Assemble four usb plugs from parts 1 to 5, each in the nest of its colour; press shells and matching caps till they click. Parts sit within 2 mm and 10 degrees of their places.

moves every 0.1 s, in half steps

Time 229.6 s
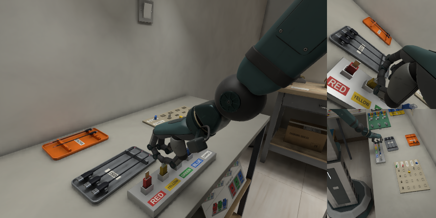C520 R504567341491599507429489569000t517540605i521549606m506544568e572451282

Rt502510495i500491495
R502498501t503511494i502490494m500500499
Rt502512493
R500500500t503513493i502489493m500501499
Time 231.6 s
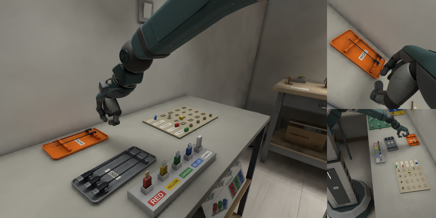C520 R461561377500600500426501567006t518531607i518562608m507543574e545472306

hold
hold
hold
B497500500
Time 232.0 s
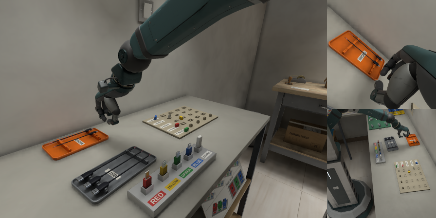C520 R461561378500600500426500567006t518531607i518562608m507543574e544473307

B489500499
B476500497
B464500495
B454500494
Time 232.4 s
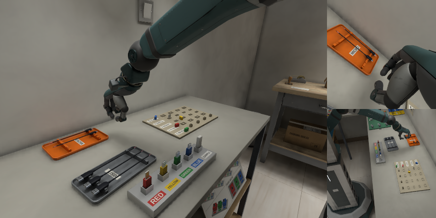C520 R467561386500600500427500568006t518531607i518562608m507543574e550473314

B446500493
B440501491
B436501490
B434501492
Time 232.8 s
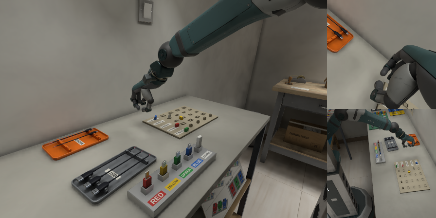C520 R486561409500600500429500570006t518531607i518562608m507543574e567473335

B437500494
B441500493
R500500500 B448500493
B457500493
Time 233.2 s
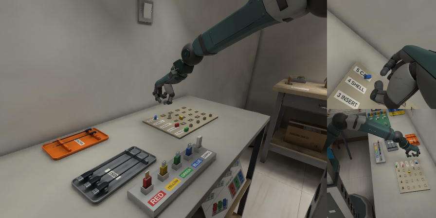C520 R504561431500600500430500571006t518531607i518562608m507543574e584473356

B467500495
B479500497
hold
hold
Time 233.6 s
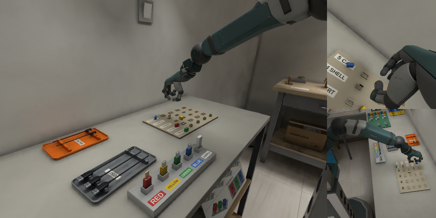C520 R512561440500600500431500572006t518531607i518562608m507543574e591473364

hold
hold
hold
hold
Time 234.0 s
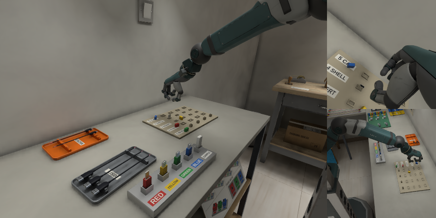C520 R512561440500600500431500572006t518531607i518562608m507543574e591473364

R499524497
R499548497
R497558497
R497556497500498500500
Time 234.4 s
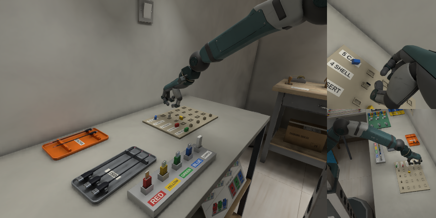C520 R511567439500600500430500572006t518531607i518562608m507543574e589475365

R499548497
R498540499
R500530500
R501522498
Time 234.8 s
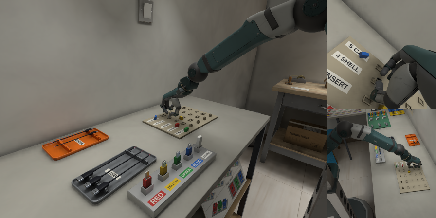C520 R511577439500600500430500571006t518531607i518562608m507543574e586479367

R500510500
hold
hold
hold
Rt500505500i501495500
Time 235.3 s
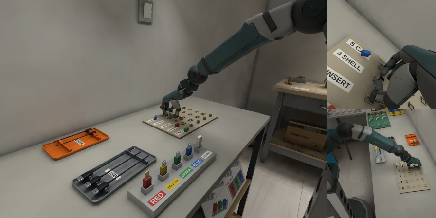C520 R511579439500600500430500571006t518531607i518562608m507543574e586480368

hold
Ri501495500
Ri500495500
Rt500501500i500495500
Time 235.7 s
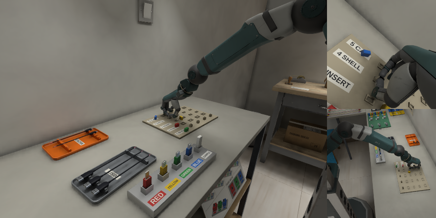C520 R511579439500600500430500571000t518536607i519556608m507543574e586480368

Rt500496500i501495500
Rt500499499i500498499
Rt500503498i500498498m500500498
Rt500504498i500498498m500500497
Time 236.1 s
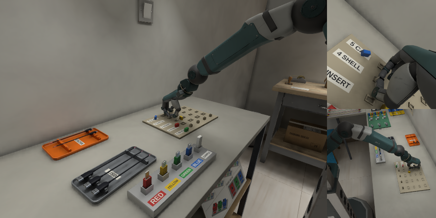C520 R511579439500600500430500571000t518536606i519553608m507543573e586480368

Rt500504499i500497499m500500497
Rm500500497
Ri501496498m500500497
R501496498m500500497
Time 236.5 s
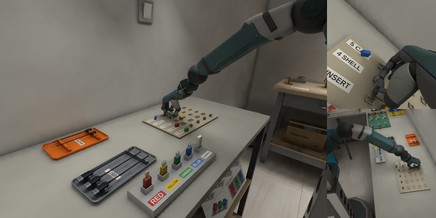C520 R511579439500600500430500571000t518537606i519553608m507543569e586480368

R501492498m500500497
R500478500m500500497
R500456500
R509436492
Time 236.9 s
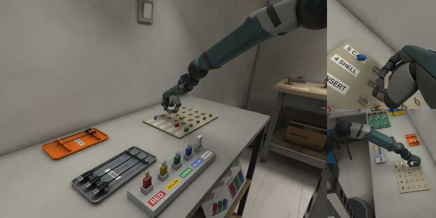C520 R511572439500600500430500571000t518537606i519552608m507543566e587478366

R524424478501500503500m500501499
R542432461503500503500
R560458442503500503500
R572484431501502503500
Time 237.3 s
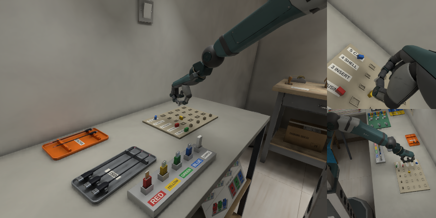C520 R521561429497600503430496571000t518537606i519552608m507544565e596465357

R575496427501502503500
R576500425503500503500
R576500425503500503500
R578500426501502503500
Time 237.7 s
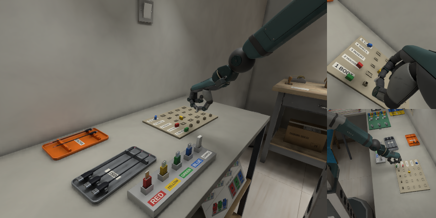C520 R537560413494600505431492572000t518537606i519552608m507544565e609455345

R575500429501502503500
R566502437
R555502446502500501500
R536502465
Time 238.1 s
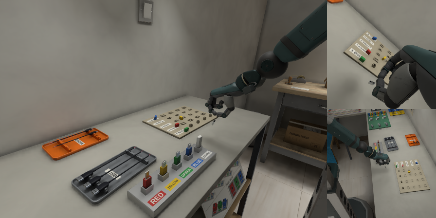C520 R551561400493599507432490572000t518538606i520550607m507544565e619449334

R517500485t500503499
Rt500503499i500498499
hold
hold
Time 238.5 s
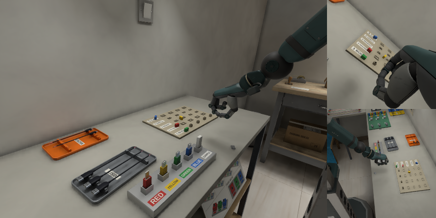C520 R552561399493600507432490572000t517539606i519550606m507544565e621449332

hold
R519500491497502497500t500501499i500499500
R539500483494504494500t500497500i499505501m500500502
R552498476494506494500t500492501i498512501m500499507
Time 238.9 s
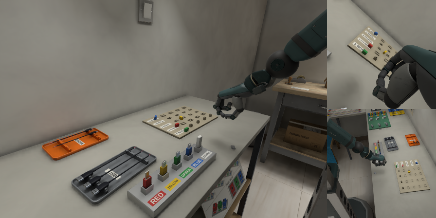C520 R557561397496600504433494574000t517537605i519553607m507544566e623448330

R553500477492506493500t500491503i498514501m500499505
R546500481494506494500t500493502
R534500486495504494500t500497500m499500502
R519500493497502497500m499500504
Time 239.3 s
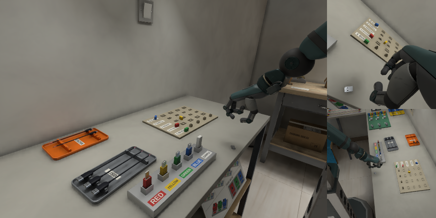C520 R566561393500600500435500576010t517529607i517565608m506543571e629447325

R506500500
hold
hold
R509500511510490495500t500498500i500501500
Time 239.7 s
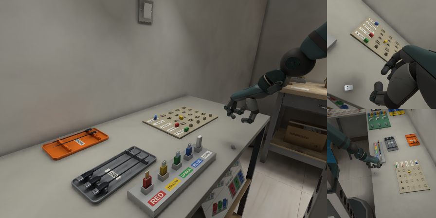C520 R567561393500600501435499576010t517529607i517566608m506543574e629447324

R519498525518480489500
R526498538523480486500
R532498546523482486500
R538498552524486484500
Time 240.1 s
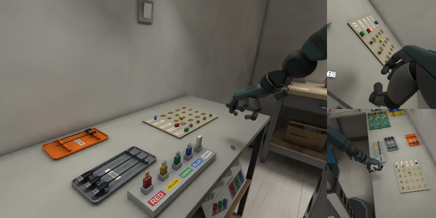C520 R572560400508598516425495566012t517528607i517567608m506543574e629447325

R541498555524486484500
R540500553522486482500
R537500547522484482500
R531498541523482480500
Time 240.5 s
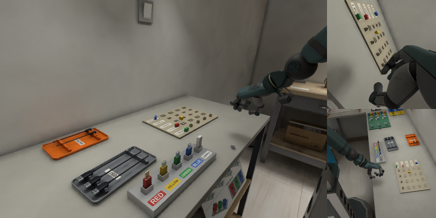C520 R581560413518592536417495555012t517528607i517567608m506543574e628448328

R527500534523480480500
R521502526523480480500
R515502519521480481500
R509500511514486488500
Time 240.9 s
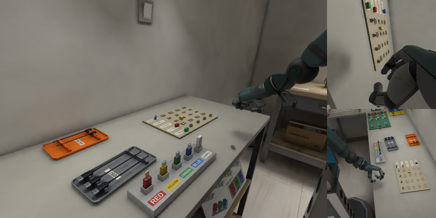C520 R585560419524582552409500542012t517528607i517567608m506543574e627448331

hold
hold
hold
B500500503
B500500515
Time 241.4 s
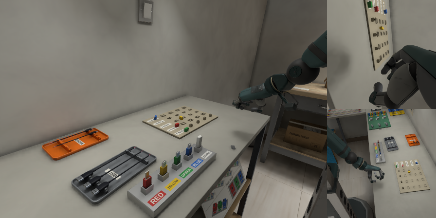C520 R585560419524581554409500541012t517528607i517567608m506543574e627448331

B500500532
R501500498 B500500548
R499500497 B500500559
B500500567
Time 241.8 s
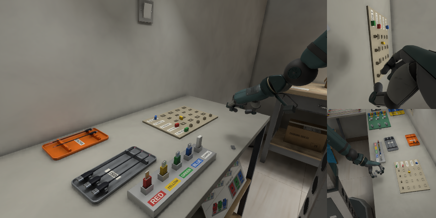C520 R574560410517581556404500529012t517528607i517567608m506543574e627448329

B500500570
B500500569
B500500563
B500500553
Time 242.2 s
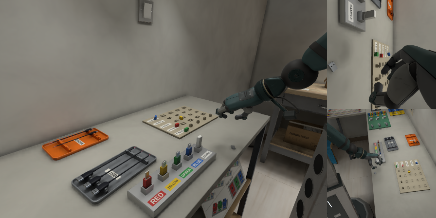C520 R561560397506581558401500511012t517528607i517567608m506543574e628448326

B500500540
R500500500 B500500524
B502500506
R501500503 B508500488
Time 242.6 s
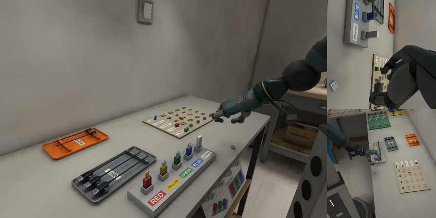C520 R555560388500581559400500500012t517528607i517567608m506543574e629448324

B519499469
B530499452
B537498442
R500500500 B540498438
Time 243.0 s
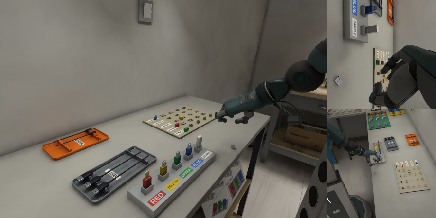C520 R559560388508581558401500513012t517528607i517567608m506543574e624448316

R501500503500500500500 B539498440
B533498449
B524499461
B513499481
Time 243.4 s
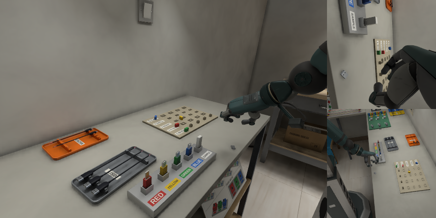C520 R563560388517581557404500528012t517528607i517567608m506543574e616448306

R500500500
hold
hold
hold
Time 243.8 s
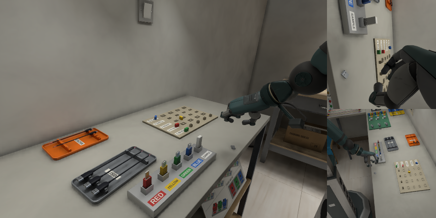C520 R563560387517581556404500529012t517528607i517567608m506543574e616448305

hold
R500504500 B500500500
R500522500
R500542500
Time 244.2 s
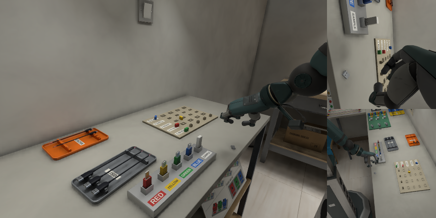C520 R563562387517581556404500529012t517528607i517567608m506543574e615448307

R502554501
R503556499
R501552498
R501544498
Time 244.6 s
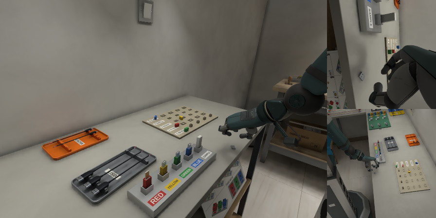C520 R564573387517581556404500530012t517528607i517567608m506543574e608451316

R500536500
R500528500
R500514500
hold
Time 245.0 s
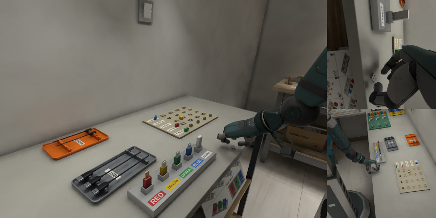C520 R564579387517581556404500530012t517528607i517567608m506543574e604454322

hold
hold
R498510499
R499518497
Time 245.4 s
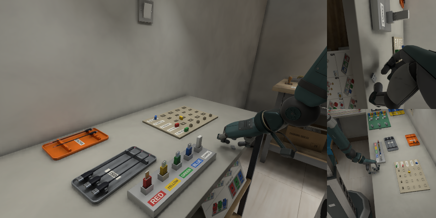C520 R564579387517581556404500530012t517528607i517567608m506543574e603454323

R498518499
R498512499
hold
R501504498
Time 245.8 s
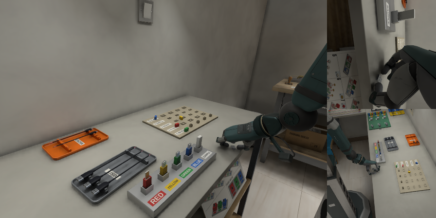C520 R563582387517581556404500529012t517528606i517566608m506543574e602456325

hold
hold
Rt501505500i501495500
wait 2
Ri500495500
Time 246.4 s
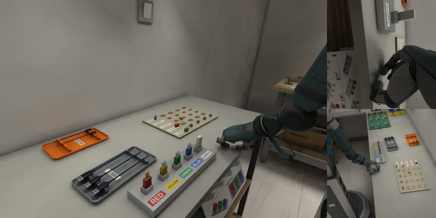C520 R563582387517581556404499529007t518532606i518563608m506543574e602456325

Ri500495500
Rt500498500i501495500
Rt500496500i501495500
Rt500500499i500499500
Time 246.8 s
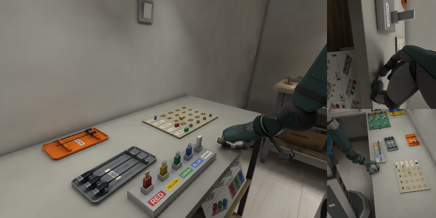C520 R563582387517581556404499529005t517531606i518559608m506543574e602456325

Rt500503499i500498499m500500498
Rm500500497
Rm500500497
Rt500502500i500498500m500500497
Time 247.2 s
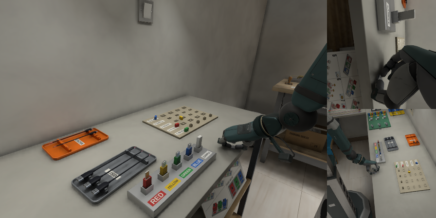C520 R563582387517581556404500529002t518533605i518558607m506543572e602456325

Rm500500497
Rm500500497
Rt500502500i500498500m500500497
Rm500501498
R502502501
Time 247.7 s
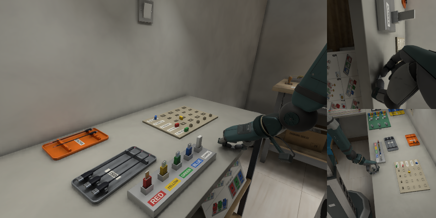C520 R563582387517581556404500529001t517535606i518558607m506544567e602456325

Ri501497499
R500494500
R500480500
R500460500i500498500
